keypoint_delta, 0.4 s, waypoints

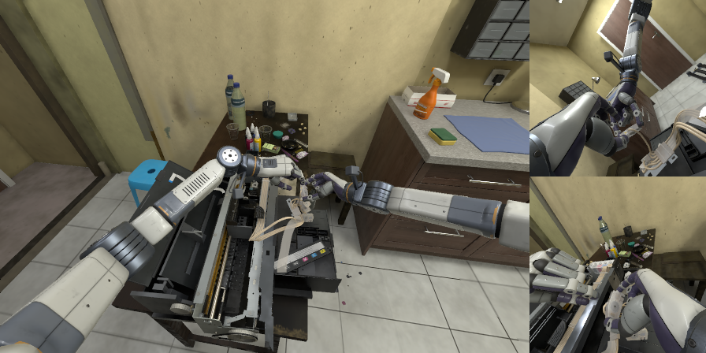R 137 521 498, -81 58 8, 10 1 99, 34, tips 15 13 124, 15 80 126, 6 45 63, -11 43 56, -22 42 51. L 95 481 486, 58 80 16, -82 57 7, 17, tips 15 -24 124, 15 -69 125, 6 -43 74, -10 -40 66, -21 -39 60. Base. Camera 1450, 0 68 74, 100 0 0

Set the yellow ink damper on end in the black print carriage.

R500499500501499514498499484t502521497i502479496m500500500r500500500l500500500 L500502500501499500501499500t500500500i500500500m500500500r500500500l500500500 B500500500
